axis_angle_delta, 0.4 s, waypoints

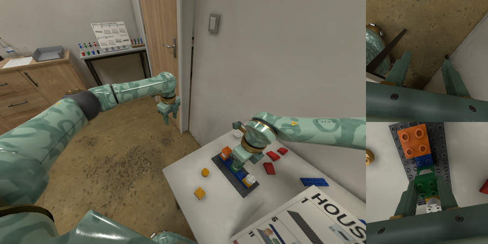R 461 -112 840, 1 0 -100, 76 -64 1, 31. L 589 236 852, 1 0 -100, 94 -34 1, 52. Base. Camera 174 26 1300, 66 23 -71, 32 -95 0

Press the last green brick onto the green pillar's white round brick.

right position: 0.0 0.0 0.0; rotation: -0.29 0.95 -0.05 0.3; gripper: 5.2
left position: 0.0 0.0 0.0
base: 0.0 0.0 0.0
